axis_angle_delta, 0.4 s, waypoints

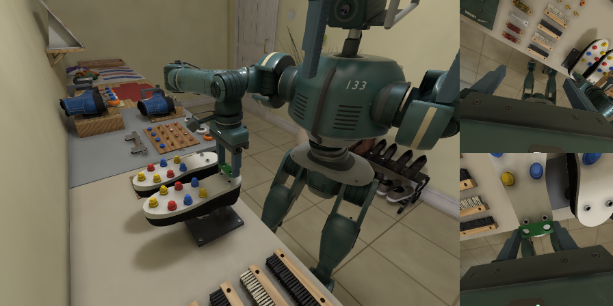R 370 -128 191, 0 1 -100, -26 -96 0, 61. L 470 152 481, 0 0 -100, 0 -100 0, 110. Base. Camera 728 203 527, -63 -58 -52, -68 74 1

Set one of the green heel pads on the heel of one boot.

right position: 0.2 0.0 -0.3; rotation: 0.16 0.73 -0.66 0.4; gripper: 5.1
left position: 0.0 0.0 0.0
base: 0.0 0.0 0.0
